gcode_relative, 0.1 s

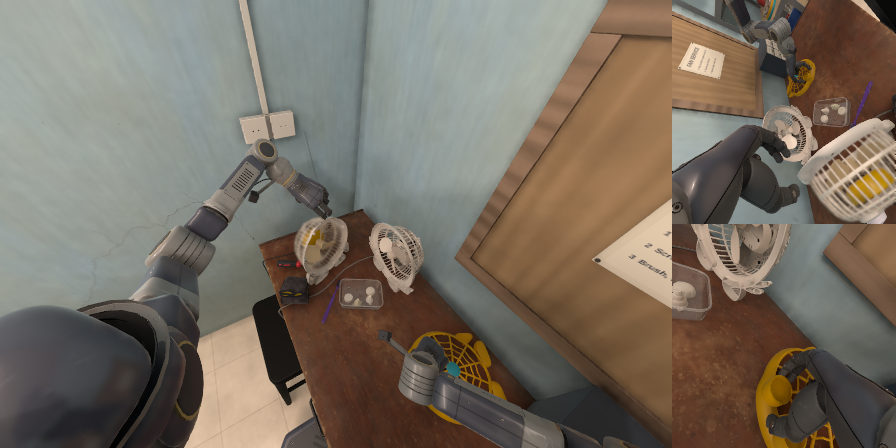R 371 -140 41, 0 0 -100, 87 -50 0, 54, tips 15 12 124, 24 82 125, 6 81 124, -10 41 61, -22 39 56. L 616 248 307, 47 -16 -87, 38 93 3, 38, tips 15 -20 125, 23 -73 125, 6 -74 125, -10 -40 66, -21 -39 60. Camera 111 26 778, 68 22 -70, 31 -95 0

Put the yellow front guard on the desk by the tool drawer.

T1 G91 G1 X0.1 Y-0.4 Z9.9 A0.0 B0.0 C0.0 S56.5
T2 G91 G1 X0.0 Y0.0 Z0.0 A0.0 B0.0 C0.0 S37.8
